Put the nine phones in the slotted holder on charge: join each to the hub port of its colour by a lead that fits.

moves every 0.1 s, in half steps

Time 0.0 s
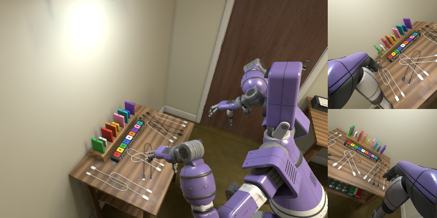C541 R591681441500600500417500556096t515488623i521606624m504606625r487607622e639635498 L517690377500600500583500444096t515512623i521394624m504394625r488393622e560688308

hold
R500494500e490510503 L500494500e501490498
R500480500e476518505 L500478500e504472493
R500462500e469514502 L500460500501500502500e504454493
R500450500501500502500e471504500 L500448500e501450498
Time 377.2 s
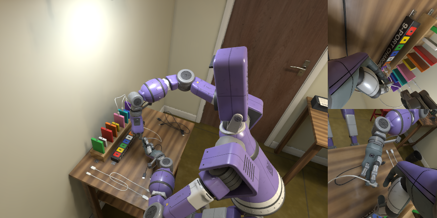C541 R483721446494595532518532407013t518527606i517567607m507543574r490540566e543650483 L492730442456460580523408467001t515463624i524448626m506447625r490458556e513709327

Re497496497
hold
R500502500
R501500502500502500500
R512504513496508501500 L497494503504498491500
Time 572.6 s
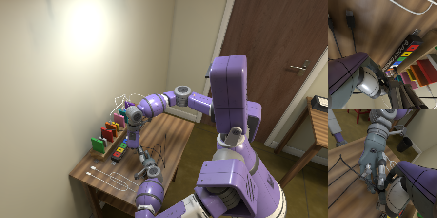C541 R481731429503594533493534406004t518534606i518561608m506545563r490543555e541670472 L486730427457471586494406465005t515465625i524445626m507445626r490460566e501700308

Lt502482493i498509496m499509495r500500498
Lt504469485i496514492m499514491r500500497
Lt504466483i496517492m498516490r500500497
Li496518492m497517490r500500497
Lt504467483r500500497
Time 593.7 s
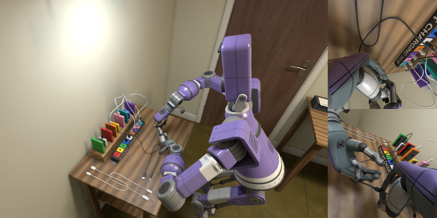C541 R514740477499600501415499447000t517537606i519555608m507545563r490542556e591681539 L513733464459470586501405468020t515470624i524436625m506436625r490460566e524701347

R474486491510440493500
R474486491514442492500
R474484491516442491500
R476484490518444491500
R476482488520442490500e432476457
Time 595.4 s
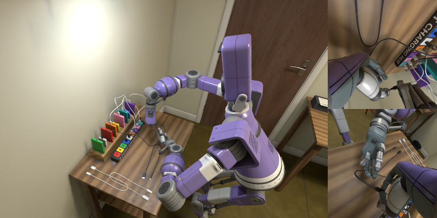C541 R501732474498594534503534406000t517537606i519555608m507545563r490542556e560670518 L513733464459470586501405468020t515470624i524436625m506436625r490460566e525701347

L493500512510496497500
L486498525519492495500
L480496533521492494500
Ri503485490r500501500 L476492532516494498500
L473490528508496500500
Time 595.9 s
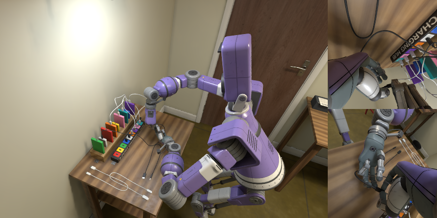C541 R501732474498594534503534406000t517537606i519555608m507545563r490543556e560670518 L508731470454460579501411455020t515470624i524436625m506436625r490460566e527708351

L474490524t500497500i500502500m500503500
L483494513t500495500i500504500m500505500
Lt500495500i500504500m500505500
Lt500496500i500504500m500505500
Lt500496500i500504500m500505500
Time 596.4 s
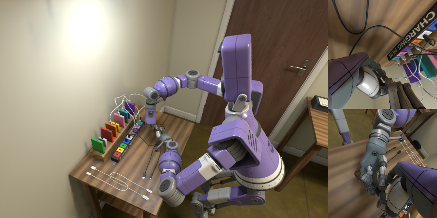C541 R501732474498594534503534406000t517537606i519555608m507545563r490543556e560670518 L505730473454460579501411455009t515465624i524441625m506442626r490460566e526708354

Lt500496500i500505500m500506500
Lt500501500i500505500m500501499
Lt500501500i500505500m500500499
Lt500495499i499501500m500504499
Lt501487496i498504498m500508497r500500498
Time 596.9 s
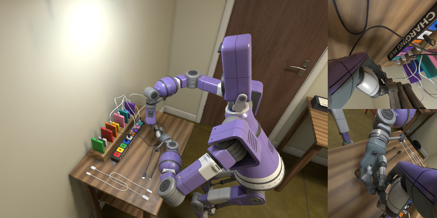C541 R501732474498594534503534406000t517536606i519555608m507545563r490543556e560670518 L505730473454460579501411455005t515465625i524445626m506444626r490460566e526708354

Lt502480493i498508496m499511495r500500497
Lt502479492i498510496m499511495
Lm499511495r500500497
Li498509496r500500497
hold
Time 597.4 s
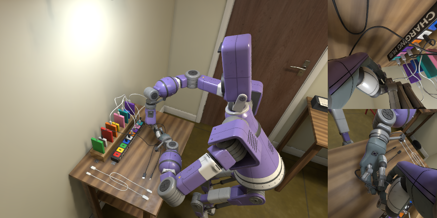C541 R501732474498594534503534406000t517537606i519555608m507545563r490543556e560670518 L505730473454460579501411455003t515463624i524445625m506445626r490460561e526708354

Lr500500497
hold
Lr500499497
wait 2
Lr500499499
hold
Rt502508496i502491494
Rt500501500i500499500 Li498508497m499511494r500499499
Rt500499500i500501500
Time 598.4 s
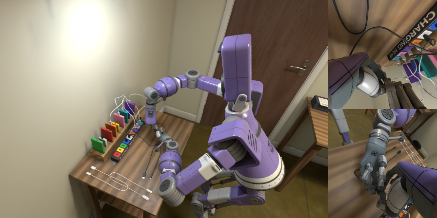C541 R501732474498594534503534406000t517536606i520555609m507545563r490543556e560670518 L505730473454460579501411455003t515463624i524445625m506445625r490458556e526708354

Rt499498500i498502500 L500500500
Rt500497500i500502500
Rt500497500i499503500
Rt500493500i499509499m500499504r500499503
Rt500496500i498507499m500498507r500498506
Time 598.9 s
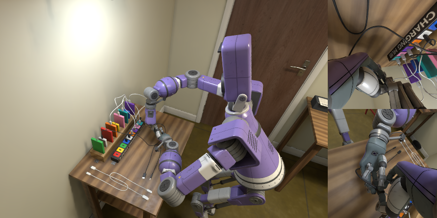C541 R501732474498594534503534406008t517530606i518562608m507544565r490542558e560670518 L505730473454460579501411455003t515463624i523445625m506445625r490457556e526708354

Rm500498508r500497507
Rm500500506r500498506
Rm500501504r500499504
Rm500501503
R498496499
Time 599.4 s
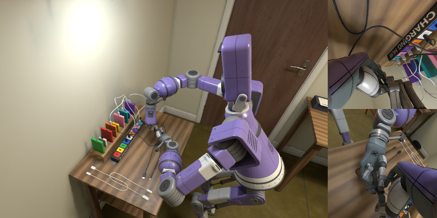C541 R501732474498594534503534406010t517530606i517565608m507544573r490540565e560670518 L505730473454460579501411455003t515463624i523445625m506445625r490457556e526708354

R493486496r500500501
R487474497
R487466504
R488462516
R489460522 Lt501480493
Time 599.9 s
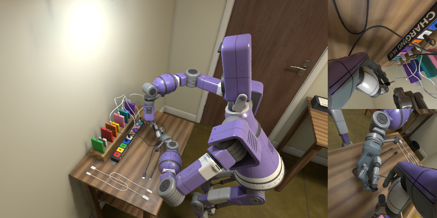C541 R498724475498594534503534406010t517530606i517565608m507544574r490540566e559668517 L505730473454460579501411455003t515463624i523445625m506445625r490457556e526708354

R493466521
R497482511
hold
hold
hold
R512504513498506501500
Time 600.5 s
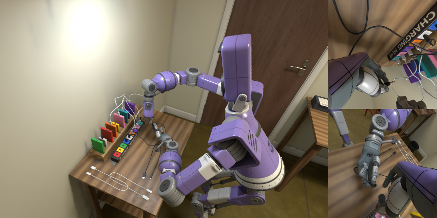C541 R498721477498594534503534406010t517530606i517565608m507544574r490540566e559666517 L505730473454460579501411455003t515463625i523445625m506445625r490457556e526708354

R525506530494514502500e534498540 L500500500501500498500
R542512553488522503500 L497496505504498491500
R554514566485530506500 L493490512509494479500t500480492e493498512
R565518577483536505500 L487482520514488467500
R569518584481538505500 L482478524517484458500t502479492i498509496m500511495
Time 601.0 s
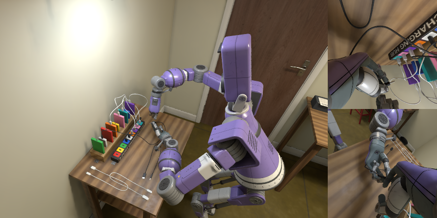C541 R508724490501597525483524405010t517530606i517565608m507544574r490540566e575668533 L504729475445462575491414450003t515463624i523445625m506445625r490457556e525708356

R572520588481540505500 L478474527521482450500
R572520586481540507500 L479472529523482448500
R572520588481540507500e630506542 L478470531524480445500
R572520586481538505500e625498529 L477470529522480446500
R568518579483536505500e613494518 L477472529522480446500
